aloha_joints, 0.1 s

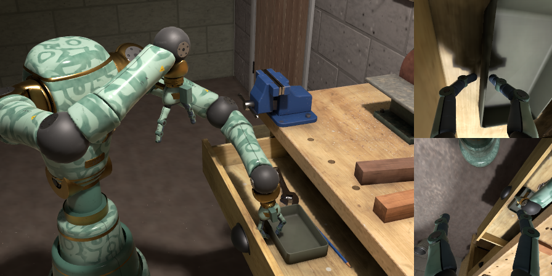R joints 104 12 -66 93 101 -115 -5, 357 23 379, 0 0 -100, 0 100 0, 83, tips 0 -50 96, 0 49 97. L joints 56 40 -68 75 53 -78 -88, 463 233 24, 10 12 -99, 53 83 16, 15, tips 0 13 96, 0 -13 96. Torso joints 346. Camera 960 -560 839, -58 65 -50, 75 66 -2
[0.984, 0.690, -1.179, 1.308, 0.933, -1.355, -1.542, 0.18, 0.000, 0.013, 0.096, 0.000, -0.013, 0.096, 1.815, 0.207, -1.148, 1.623, 1.759, -2.013, -0.081, 1.00, 0.000, -0.050, 0.096, 0.000, 0.049, 0.097, 0.346]

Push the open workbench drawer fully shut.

[1.010, 0.731, -1.152, 1.414, 0.929, -1.432, -1.435, 0.21, 0.000, 0.014, 0.096, 0.000, -0.014, 0.096, 1.815, 0.207, -1.147, 1.624, 1.759, -2.013, -0.081, 1.00, 0.000, -0.049, 0.096, 0.000, 0.049, 0.097, 0.346]
